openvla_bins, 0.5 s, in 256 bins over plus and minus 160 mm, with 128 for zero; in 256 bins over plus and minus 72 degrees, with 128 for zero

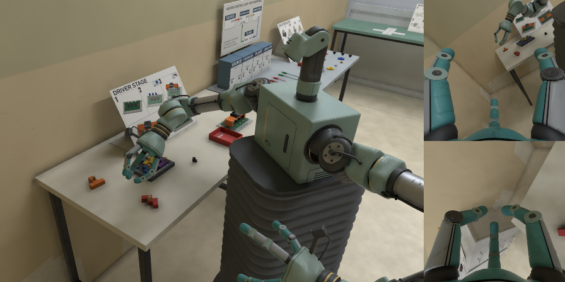R -248 106 1093, -51 82 -27, 45 52 72, 30, tips 0 -23 146, 20 12 146, -20 11 146. L 96 225 768, -74 -32 60, 68 -34 65, 142, tips 0 82 147, 71 -41 147, -71 -41 147. Base. Camera 849, 4 -86 -51

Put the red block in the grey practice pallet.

132 143 157 127 177 109 54 128 128 128 128 128 128 128 128 128 128 128 128 128 128 128 255 128 128 128 128 128 128 128 128 128 128 128 128
